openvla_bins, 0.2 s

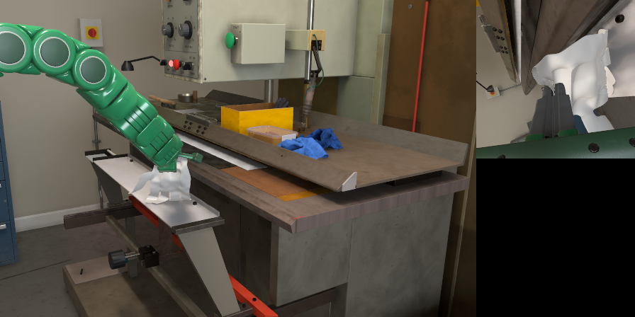R -203 5 1434, -3 16 99, 2 99 -16, 2. Camera 1295, 1 -97 -25

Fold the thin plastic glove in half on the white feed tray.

129 129 127 128 128 128 13
